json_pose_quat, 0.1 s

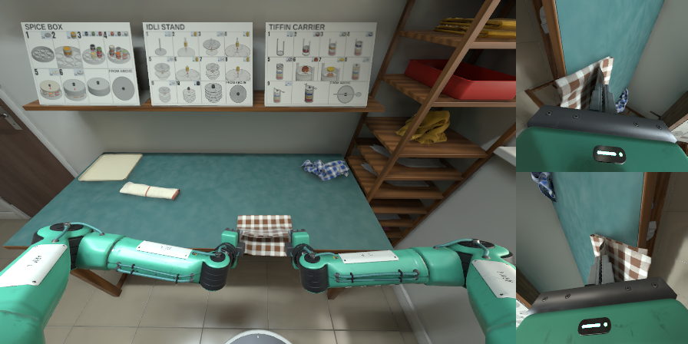R 485 -124 841, 82 10 -57, -57 -3 -82, 3. L 486 69 842, 80 -20 -56, 56 -5 82, 3. Base. Head 0 42. Camera 138 0 1469, 74 0 -67, 0 -100 0
{"right": {"position": [0.485, -0.124, 0.841], "rotation": [0.351, -0.652, 0.600, -0.302], "gripper": 0.003}, "left": {"position": [0.486, 0.069, 0.842], "rotation": [0.382, 0.673, 0.573, 0.270], "gripper": 0.003}, "base": [0.000, 0.000, 0.000], "head": [0.000, 0.733]}

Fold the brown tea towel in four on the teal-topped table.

{"right": {"position": [0.468, -0.124, 0.827], "rotation": [0.367, -0.644, 0.591, -0.319], "gripper": 0.000}, "left": {"position": [0.469, 0.069, 0.827], "rotation": [0.396, 0.666, 0.563, 0.288], "gripper": 0.001}}
